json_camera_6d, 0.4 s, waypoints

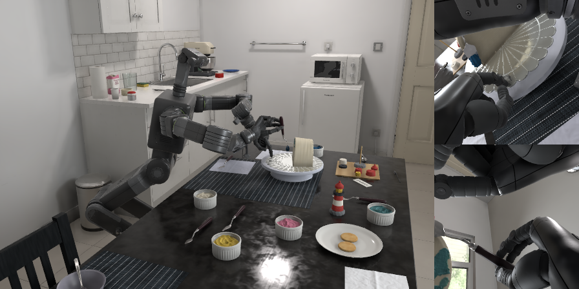R 288 -85 1741, 96 -11 -26, 13 -66 74, 9, tips 15 35 124, 24 57 125, 6 59 125, -10 43 56, -22 42 51. L 208 39 1869, 2 96 29, -90 -11 42, 0, tips 33 -78 95, 29 -109 121, 6 -40 64, -10 -38 59, -22 -38 54. Base. Camera 664, -2 -96 -29
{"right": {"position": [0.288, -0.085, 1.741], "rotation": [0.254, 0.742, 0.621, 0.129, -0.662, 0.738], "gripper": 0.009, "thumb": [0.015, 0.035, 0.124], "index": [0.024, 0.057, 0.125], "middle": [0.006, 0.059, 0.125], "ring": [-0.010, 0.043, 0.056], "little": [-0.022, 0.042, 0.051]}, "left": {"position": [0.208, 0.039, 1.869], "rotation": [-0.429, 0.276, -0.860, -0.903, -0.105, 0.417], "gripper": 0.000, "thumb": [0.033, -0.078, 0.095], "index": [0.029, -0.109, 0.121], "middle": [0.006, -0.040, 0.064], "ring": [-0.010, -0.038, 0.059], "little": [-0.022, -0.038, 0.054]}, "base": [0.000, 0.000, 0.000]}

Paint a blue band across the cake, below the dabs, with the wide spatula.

{"right": {"position": [0.288, -0.084, 1.741], "rotation": [0.256, 0.745, 0.616, 0.131, -0.658, 0.742], "gripper": 0.000, "thumb": [0.017, 0.049, 0.119], "index": [0.022, 0.050, 0.122], "middle": [0.006, 0.053, 0.122], "ring": [-0.010, 0.043, 0.056], "little": [-0.022, 0.042, 0.051]}, "left": {"position": [0.207, 0.040, 1.870], "rotation": [-0.429, 0.278, -0.859, -0.903, -0.115, 0.414], "gripper": 0.000, "thumb": [0.033, -0.078, 0.095], "index": [0.029, -0.108, 0.122], "middle": [0.006, -0.040, 0.063], "ring": [-0.010, -0.038, 0.058], "little": [-0.022, -0.037, 0.055]}, "base": [0.000, 0.000, 0.000]}
